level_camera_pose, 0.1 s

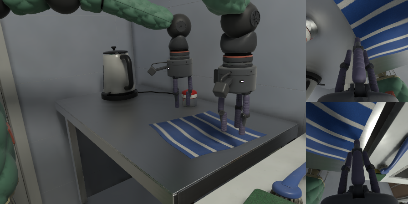R 185 223 517, -1 100 0, 100 1 -10, 36. L 82 222 747, 0 100 0, 42 0 -91, 36. Camera 280, -2 28 96, 100 6 0
R546556379499600500600501490036 L520556437500600500542500409036

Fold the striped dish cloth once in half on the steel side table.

R547562379500600500600500491036 L521562437500600500542500409036
